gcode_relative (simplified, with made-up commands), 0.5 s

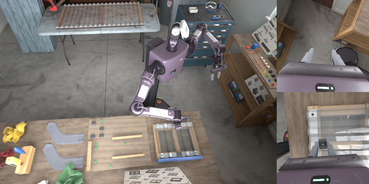R 430 -215 96, 14 22 -97, 83 -56 -1, 27. L 356 387 204, 35 -12 -93, -34 -94 -1, 62. Base. Camera 612 -854 1404, -42 39 -82, 67 75 2

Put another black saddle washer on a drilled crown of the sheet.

T1 G91 G1 X37.1 Y100.7 Z-0.2 A-0.1 B0.2 C-2.4 S0.0
T2 G91 G1 X0.1 Y0.8 Z-0.3
